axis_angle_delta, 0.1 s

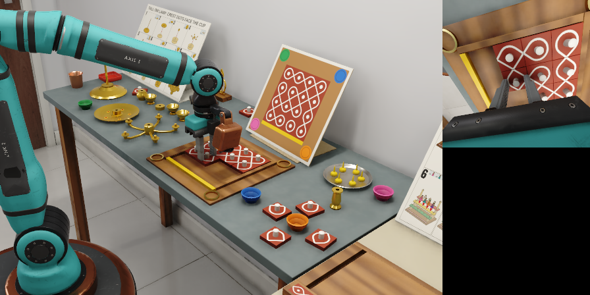R 511 -153 32, 0 0 -100, 99 14 0, 32. Camera -83 -1249 703, 45 76 -46, 86 -51 0

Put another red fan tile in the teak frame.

position: 0.0 0.0 0.8
